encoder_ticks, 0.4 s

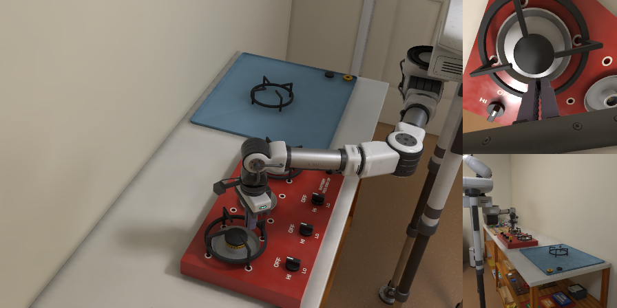R joints -93 92 87 69 89 94 -21, 569 538 132, 0 0 -100, 71 -71 0, 6. Torso joints 636. Base. Camera 280 1518 1164, 26 -74 -62, -93 -36 4
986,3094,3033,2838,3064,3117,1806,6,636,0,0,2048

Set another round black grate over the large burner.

979,3087,3037,2853,3072,3103,1799,0,636,0,0,2048
